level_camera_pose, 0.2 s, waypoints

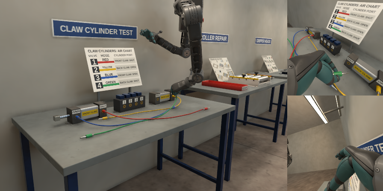R 43 -84 1755, 11 41 -90, -71 -60 -36, 96, tips 15 -12 123, 21 106 124, 4 106 125, -13 107 122. L 216 302 1471, -6 70 71, 98 -10 19, 4, tips 16 -33 124, 16 -58 125, 7 -45 62, -10 -43 55. Base. Camera 413, 0 21 98, 100 -1 0
R511479689511541410429440464096t500500500i500500500m500500500r500500500 L554576618494570571598490519004t500500500i500500500m500500500r500500500 B500500500

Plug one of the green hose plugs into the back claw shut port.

L550578622481571568594492534000t502487496i502513496
